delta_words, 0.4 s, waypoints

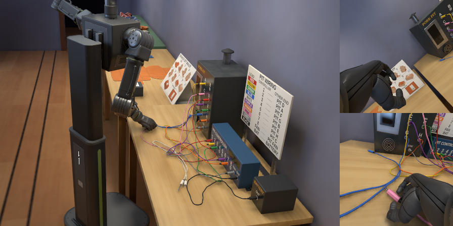R -65 995 1935, 12 87 48, 97 0 -24, 13, tips 14 21 90, 14 57 91, 5 37 62, -8 34 55, -18 33 49. L -217 640 2287, 33 94 7, -92 34 -21, 13, tips 14 -22 90, 14 -58 92, 5 -37 62, -8 -34 55, -18 -33 50. Base. Camera 994, 2 42 91, 100 -5 0

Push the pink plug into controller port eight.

R right 1 tipaway 0 close 9t500505500i501492500m500500500r500500499l500499501 L right 0 tipaway 0 open 1t500500500i500500500m500500500r500500500l500500500
